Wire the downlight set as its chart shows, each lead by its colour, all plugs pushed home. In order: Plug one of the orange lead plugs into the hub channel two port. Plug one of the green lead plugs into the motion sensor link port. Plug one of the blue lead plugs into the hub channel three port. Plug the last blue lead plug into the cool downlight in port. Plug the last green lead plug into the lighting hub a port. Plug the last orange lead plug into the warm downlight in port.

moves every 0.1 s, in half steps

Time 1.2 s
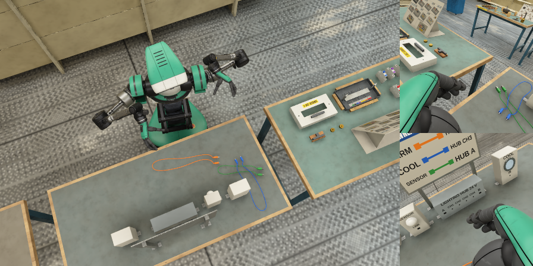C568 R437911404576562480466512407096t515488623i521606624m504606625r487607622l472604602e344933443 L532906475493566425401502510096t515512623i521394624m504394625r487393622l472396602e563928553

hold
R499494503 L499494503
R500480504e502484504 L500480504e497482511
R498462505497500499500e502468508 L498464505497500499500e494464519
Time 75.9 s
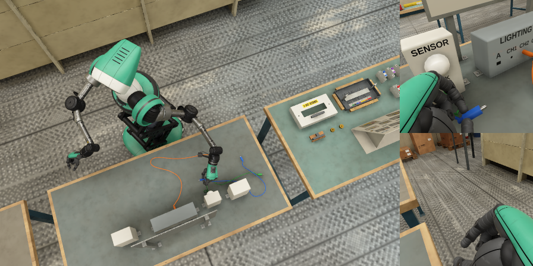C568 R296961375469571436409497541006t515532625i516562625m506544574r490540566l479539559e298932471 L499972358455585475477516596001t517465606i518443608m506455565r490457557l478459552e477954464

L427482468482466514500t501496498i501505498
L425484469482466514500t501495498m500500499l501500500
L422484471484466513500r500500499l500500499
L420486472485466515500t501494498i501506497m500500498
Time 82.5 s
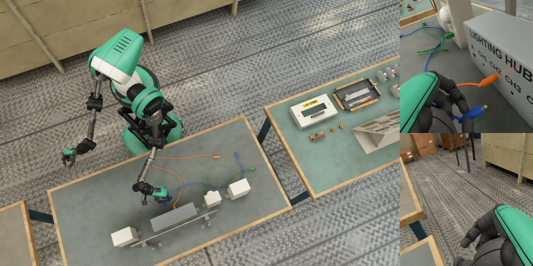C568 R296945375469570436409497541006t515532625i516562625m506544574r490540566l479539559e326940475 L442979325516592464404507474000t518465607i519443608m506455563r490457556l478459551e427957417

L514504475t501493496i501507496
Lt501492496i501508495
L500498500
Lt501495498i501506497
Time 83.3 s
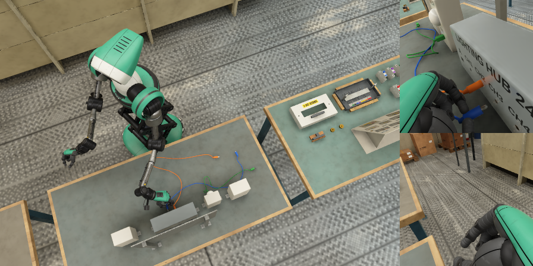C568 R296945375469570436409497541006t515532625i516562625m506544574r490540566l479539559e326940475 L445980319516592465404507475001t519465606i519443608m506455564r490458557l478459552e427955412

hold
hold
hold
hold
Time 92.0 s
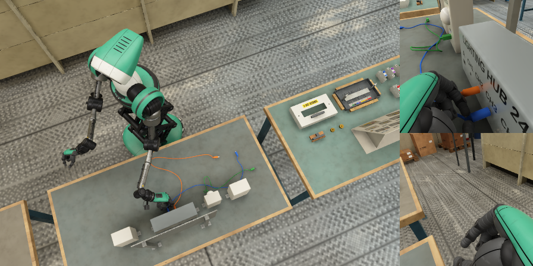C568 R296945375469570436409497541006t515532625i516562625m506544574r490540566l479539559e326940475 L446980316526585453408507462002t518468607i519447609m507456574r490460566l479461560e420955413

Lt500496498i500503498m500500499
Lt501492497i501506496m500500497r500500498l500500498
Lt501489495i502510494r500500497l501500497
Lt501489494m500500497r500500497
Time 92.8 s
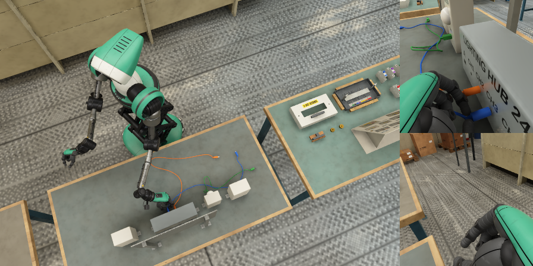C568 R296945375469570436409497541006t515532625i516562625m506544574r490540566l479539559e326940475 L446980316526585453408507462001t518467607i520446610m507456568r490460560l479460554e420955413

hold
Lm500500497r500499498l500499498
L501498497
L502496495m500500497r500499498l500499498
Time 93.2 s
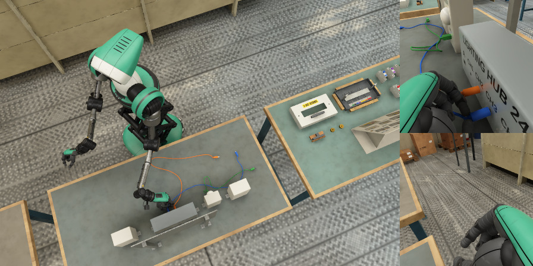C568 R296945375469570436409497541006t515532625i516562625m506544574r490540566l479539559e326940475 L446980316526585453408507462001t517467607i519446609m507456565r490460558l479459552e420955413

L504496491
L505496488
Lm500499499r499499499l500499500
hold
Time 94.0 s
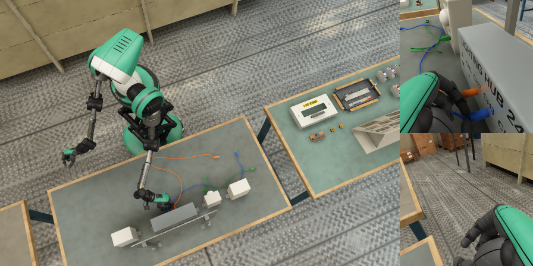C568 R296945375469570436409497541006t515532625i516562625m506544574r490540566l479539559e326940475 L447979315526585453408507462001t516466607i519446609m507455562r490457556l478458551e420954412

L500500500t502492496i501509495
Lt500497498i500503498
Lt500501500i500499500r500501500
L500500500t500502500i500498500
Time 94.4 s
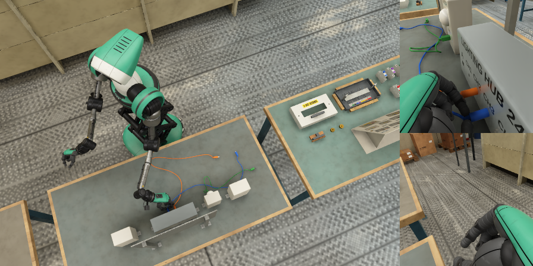C568 R296945375469570436409497541006t515532625i516562625m506544574r490540566l479539559e326940475 L447979315526584453408507462001t516467607i519446609m507455562r490457556l478458551e420955412

Lt500503500i500498500
Lt500503500i500497500
Lt501504500i500493500m500501503r500501502l500501501
Lt501501499i499493499m500501506r500501504l501502505
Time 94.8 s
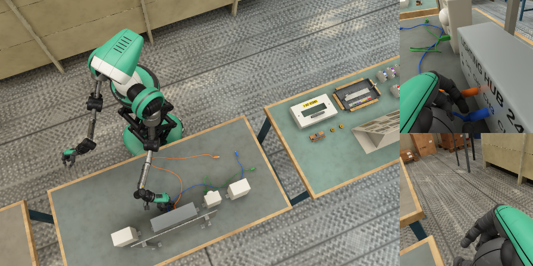C568 R296945375469570436409497541006t515532625i516562625m506544574r490540566l479539559e326940475 L447979315526585453408507462008t516471607i519440609m507456564r490459557l478459552e420955412

Lt501499500i499496499m500500507l500501503
Lt501497500m500500506r500501506l501502503
L499496503m500500505l501502503
L496482509m499501504r500501504
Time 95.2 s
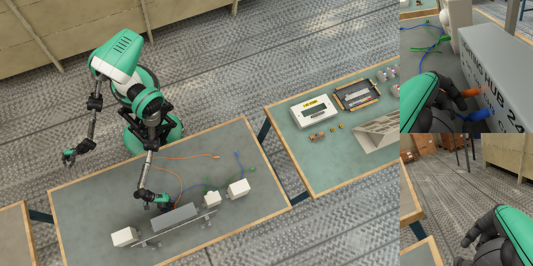C568 R296945375469570436409497541006t515532625i516562625m506544574r490540566l479539559e326940475 L446979316526585453408507462007t517469607i518437608m507456572r490460563l479462557e420955412

L490468516m499500502
L484456533m500500502r500500502l500500501
L480452551m500500501l500500501
L475450560e500516534
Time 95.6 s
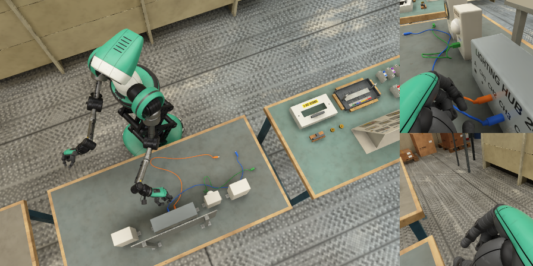C568 R296945375469570436409497541006t515532625i516562625m506544574r490540566l479539559e326940475 L443970324526585453408507462006t518468607i518437608m506457574r490460565l479462558e419957416

L476452558l500499501
L486470537
L494490514
hold
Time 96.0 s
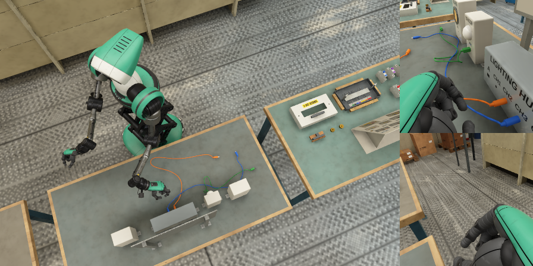C568 R296945375469570436409497541006t515532625i516562625m506544574r490540566l479539559e326940475 L440965330526585453408507462006t518468607i518437608m506457574r490460566l479461559e419959421

hold
L509520475t500501500
L520540451
L526552439
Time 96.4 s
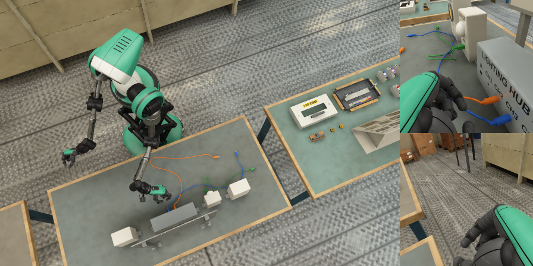C568 R296945375469570436409497541006t515532625i516562625m506544574r490540566l479539559e326940475 L443970324526585454408507462007t518469607i518437608m506457574r490460566l479461559e419957418

L524550442
L517538459
L508526480
L503520494
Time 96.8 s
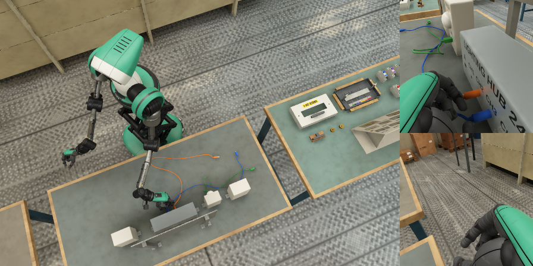C568 R296945375469570436409497541006t515532625i516562625m506544574r490540566l479539559e326940475 L446977316526585453408507461007t517469607i518437608m506457574r490460566l479461559e420955412

L503516496
L501510497
hold
hold
L500500500
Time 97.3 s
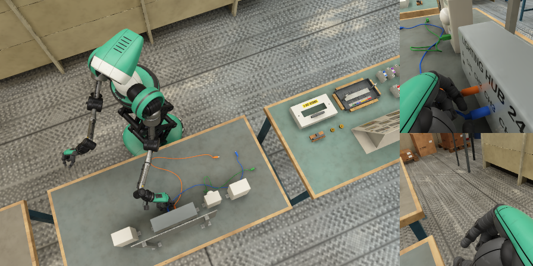C568 R296945375469570436409497541006t515532625i516562625m506544574r490540566l479539559e326940475 L446979316526585453408507462007t517469607i518437608m506457574r490460566l479461559e420955412

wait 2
Lt500497500i500503500
L499500498t500495500i501506500
hold
Li501506500
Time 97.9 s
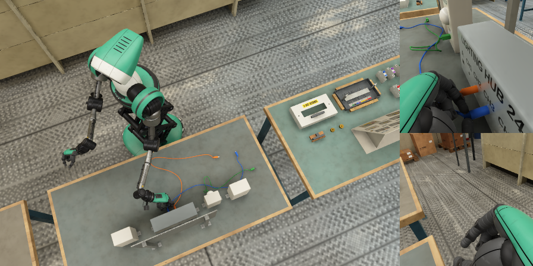C568 R296945375469570436409497541006t515532625i516562625m506544574r490540566l479539559e326940475 L446980315526585453408507462000t518465607i519442609m506457574r490460566l479461559e420955412

L500498500i501506499
Lt500503499i501506499
Lt500502499i500502499
Lt500496498i500505497m500500499r500500499
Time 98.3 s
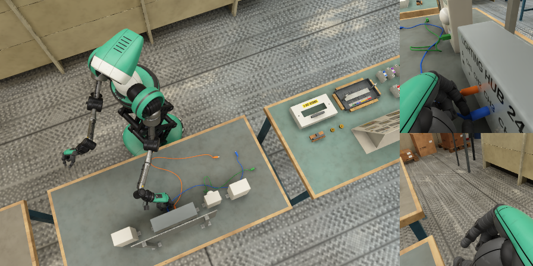C568 R296945375469570436409497541006t515532625i516562625m506544574r490540566l479539559e326940475 L446979315526585453408507462001t517467606i519446609m506457574r490460566l479461559e420955412

Lt501492496i501508495m500500497r500500497l501500497
Lt501491496i502508495
Lt501491496i502509495m500500497r500500497
Lm500500497r500500497l500500498
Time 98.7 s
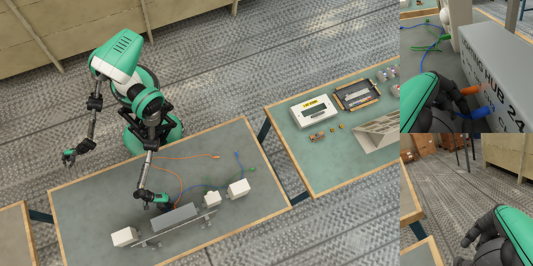C568 R296945375469570436409497541006t515532625i516562625m506544574r490540566l479539559e326940475 L446979316526585453408507462000t518466607i520445609m506457570r490460562l479461556e420955412

Lt501489494i502511493m500500497l500500498
Lm500500497r500500497l500499498
Lm500500497r500500497l501499498
Lm500500497l500499498
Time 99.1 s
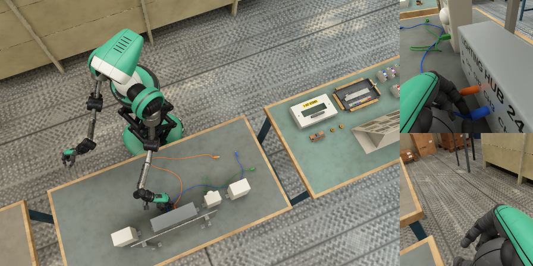C568 R296945375469570436409497541006t515532625i516562625m506544574r490540566l479539559e326940475 L446979315526585453408507462000t517465607i519446609m506456566r491460559l479460553e420955412

L502498499
L503498496m500499497r499499498l500499498
L505498493
L506496490
Lm500499499r500498499l500499499
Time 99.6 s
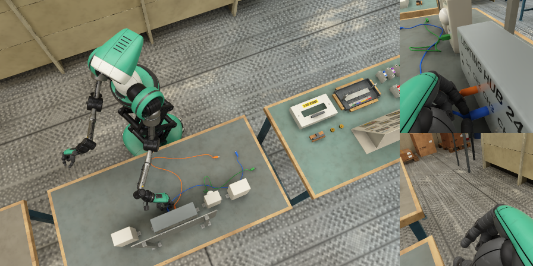C568 R296945375469570436409497541006t515532625i516562625m506544574r490540566l479539559e326940475 L446979315526585453408507462000t517465606i519445609m506456563r490459557l479459551e420954411

L503498492
L503498492
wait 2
L503498496
L500500500t502490495r500499500
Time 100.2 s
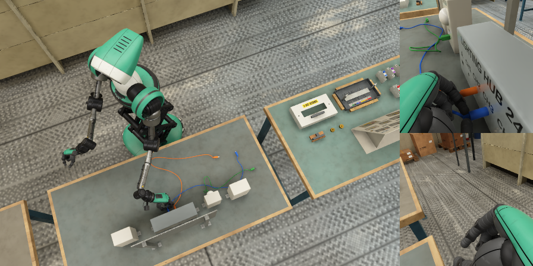C568 R296945375469570436409497541006t515532625i516562625m506544574r490540566l479539559e326940475 L446979315526585453408507462000t517465606i519445609m506455562r490458556l478458551e420954411

Lt502493496i502507495m500501503r500500502l500501501
R500500500 Lt501499499i500499498m500502507r500502506l501502505
Lt501503500i499493499m500501507l501501506
Li499493499m500501508r500501507l501502507
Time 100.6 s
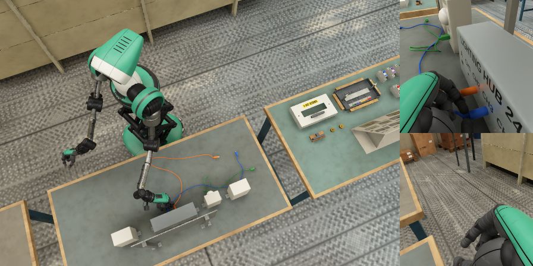C568 R296945375469570436409497541006t515532625i516562625m506544574r490540566l479539559e326940475 L446979315526584453408507462002t518466606i518441608m506456569r490459562l479460556e420954412

Lt500504501i499493500m500500502
Lt500501500i500498500m500500502r500500502
Lm500500502r500500502l500500501
L499496503i500501500m500500502r500500501
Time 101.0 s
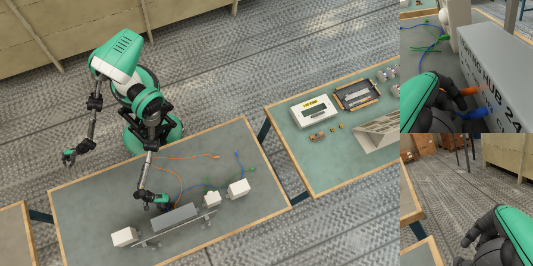C568 R296945375469570436409497541006t515532625i516562625m506544574r490540566l479539559e326940475 L446979315526585453408507462006t518468606i518437608m506457573r490460566l479461559e420954412

L496482509m500500502
L490468516
L484456533
L480452551
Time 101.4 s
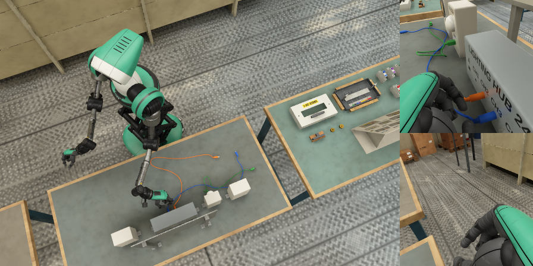C568 R296945375469570436409497541006t515532625i516562625m506544574r490540566l479539559e326940475 L444972320526585453408507462006t518468606i518438608m506457574r490460566l479461560e419955414

L476450562e501516536
L476454558e502514530
L486470537
hold
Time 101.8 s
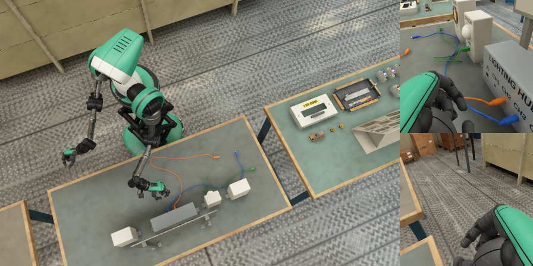C568 R296945375469570436409497541006t515532625i516562625m506544574r490540566l479539559e326940475 L440965330526584453408507462006t518468606i518438608m506457574r490460566l479461560e419958420

hold
hold
hold
B495504505
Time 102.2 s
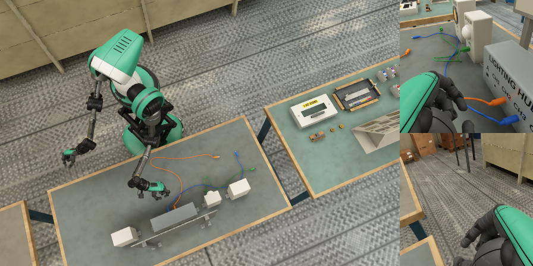C568 R296945375469570436409497541006t515532625i516562625m506544574r490540566l479539559e326940475 L440965329526585453408507462006t518468606i518438608m506457574r490460566l479461560e419958420

B487510515
B478517525
B472522533
B467526538
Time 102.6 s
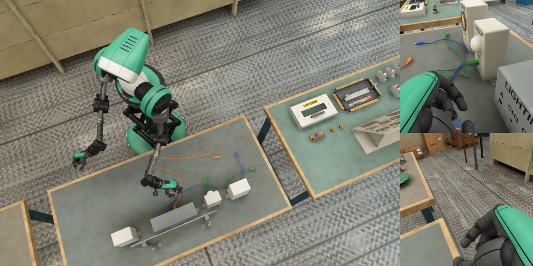C568 R317945369474570434406497534006t515532625i516562625m506544574r490540566l479539559e337940472 L464965335530585456411507455006t518468606i518438608m506457574r490460566l479461560e433958423

B466526541
B467525539
B472521533
B479516524
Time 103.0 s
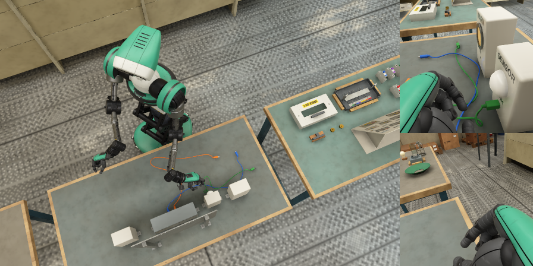C568 R346945365480570432403496524006t515532625i516562625m506544574r490540566l479539559e356940469 L496965346533585459416507446006t518468606i518438608m506457574r490460566l479461560e457958431

B488510515
B494506508
B494508509
B488515517
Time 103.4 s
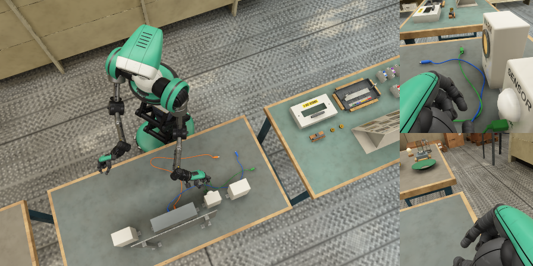C568 R353946363483571431402497521006t515532625i516562625m506544574r490540566l479539559e362940468 L504964349536584460418507443006t518468606i518438608m506457574r490460566l479461560e464958433

L505500502 B481522527
B475527534
B473530537
B473531538
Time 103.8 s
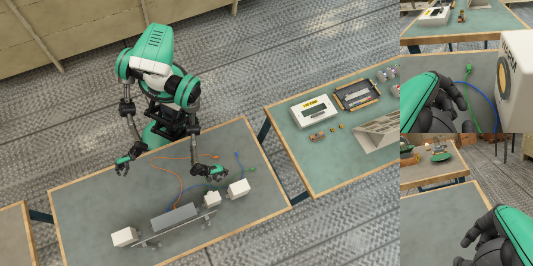C568 R384945360489570430401496511006t515532625i516562625m506544574r490540566l479539559e379940465 L535965361539585463424507435006t518468606i518438608m506457574r490460566l479461560e483958440

B475528536
B478524530
B484518522
B491511513
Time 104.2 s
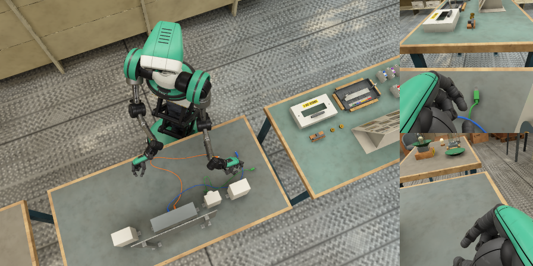C568 R406945360495570429400496504006t515532625i516562625m506544574r490540566l479539559e395940464 L557965372541585466429507430006t518468606i518438608m506457574r490460566l479461560e501958447

hold
hold
hold
hold
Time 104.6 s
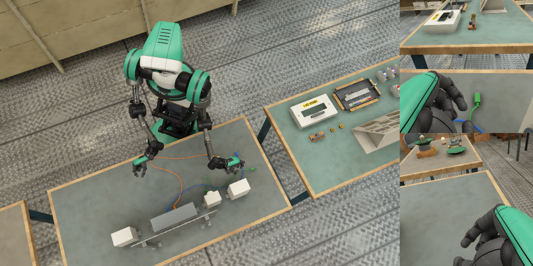C568 R406945359495570429400497503006t515532625i516562625m506544574r490540566l479539559e396940464 L557965372542584467430507429006t518468606i518438608m506457574r490460566l479461560e503958448

hold
hold
hold
hold
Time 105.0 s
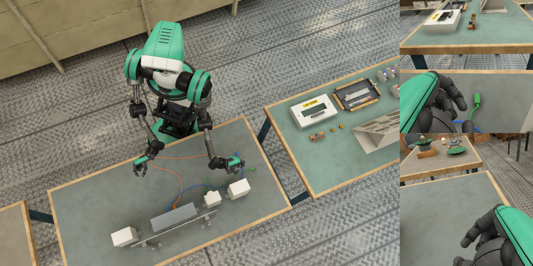C568 R407945359495570429400497503006t515532625i516562625m506544574r490540566l479539559e397940464 L557965373542585467430507429006t518468606i518438608m506457574r490460566l479461560e503958448

L498496501498516501500t500503500i500497500
L499494503498532501500t500505501i500496500
L499492507496540500500t500504500
L499494507496540500500t500502500
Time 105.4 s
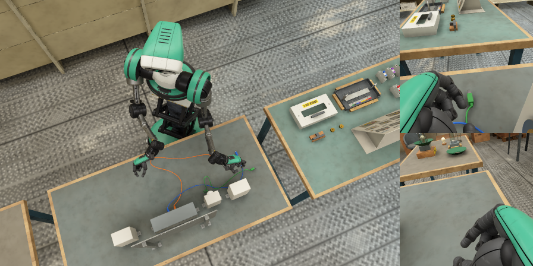C568 R407945359495570429400497503006t515532625i516562625m506544574r490540566l479539559e396940464 L557964373533584457416505446012t518472606i518434608m506457574r490460566l479461560e504961455

L499494507497538499500e528512558
L500494504497540499500e554506560
L500494504497540499500e575498565
L499496507498540501500i499500500e568494564
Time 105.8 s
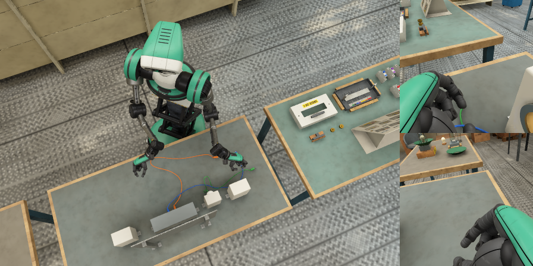C568 R406945359495570429400497503006t515532625i516562625m506544574r490540566l479539559e396940464 L557963374520583448404505471012t518472606i518434608m506457574r490460566l479461560e514962467

L499496507500540500500
L501496506499540498500
L501494506499540498500
L502496508499540498500
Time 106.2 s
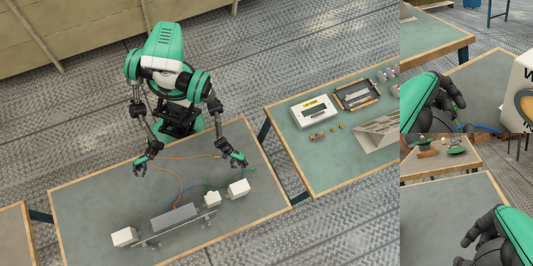C568 R406945359495570429400497503006t515532625i516562625m506544574r490540566l479539559e396940464 L556962375505582444400506499012t518472606i517434608m506457574r490460566l479461560e521961478

L503496510499540498500e532484553
L503498510498538496500e534480552
L504498507500538496500
L504498507501540497500e521482541
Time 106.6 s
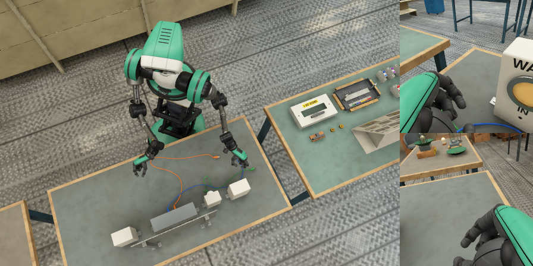C568 R406945360495570429400497503006t515532625i516562625m506544574r490540566l479539559e396940464 L557962376492582444404508527012t518472606i517434608m506457574r490460566l479461560e528957489

L502498508501540497500e521482536
L503500510501538497500
L505500509501538497500
L504500507501540497500
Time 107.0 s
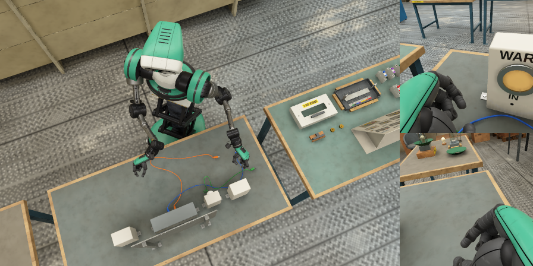C568 R406945359495570429400497503006t515532625i516562625m506544574r490540566l479539559e396940464 L557962378478583449415510552012t518472606i517434608m506457574r490460566l479461560e534952496

L504502507501540497500
L505504509502540495500
L505502509502538495500
L504502507503538496500
